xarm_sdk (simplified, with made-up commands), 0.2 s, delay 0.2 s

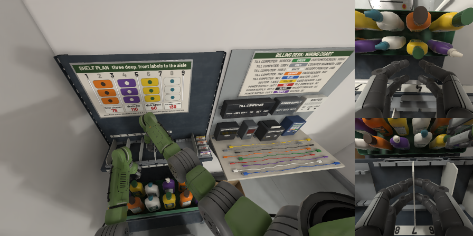R 602 94 1017, 1 -1 -100, -1 100 -1, 0, tips 18 -6 146, 18 6 146, -18 6 146, -18 -6 146. L 484 235 911, 6 0 -100, 0 100 0, 20, tips 19 18 147, 18 -18 147, -18 -17 146, -18 18 146. Base. Camera 119 -6 1692, 75 -8 -65, -11 -99 0
right.set_servo_cartesian([602.2, 94.4, 1017.3, -179.4, 0.3, -179.6])
right.set_gripper_position(0)
right.move_thumb(18.4, -6.3, 145.5)
right.move_index(18.4, 6.3, 145.9)
right.move_middle(-18.4, 6.5, 146.1)
right.move_ring(-18.4, -6.1, 145.7)
left.set_servo_cartesian([484.4, 234.5, 910.8, 179.9, 3.2, -179.9])
left.set_gripper_position(134)
left.move_thumb(18.8, 18.0, 146.8)
left.move_index(18.4, -17.9, 146.5)
left.move_middle(-18.4, -17.5, 146.2)
left.move_ring(-18.4, 17.7, 146.2)
base.move(0.0, 0.0, 0.0)

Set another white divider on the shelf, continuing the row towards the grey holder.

right.set_servo_cartesian([603.5, 92.6, 1016.6, -179.8, 0.7, -179.6])
right.move_thumb(18.4, 14.3, 133.3)
right.move_index(18.4, -25.3, 125.1)
right.move_middle(-18.4, -24.6, 126.1)
right.move_ring(-18.4, 25.2, 125.7)
left.set_servo_cartesian([484.0, 233.9, 911.1, 179.8, 3.2, -179.9])
left.set_gripper_position(133)
left.move_index(18.4, -17.8, 146.6)
left.move_middle(-18.4, -17.6, 146.2)
left.move_ring(-18.4, 18.2, 146.2)
base.move(0.1, 0.1, 0.0)
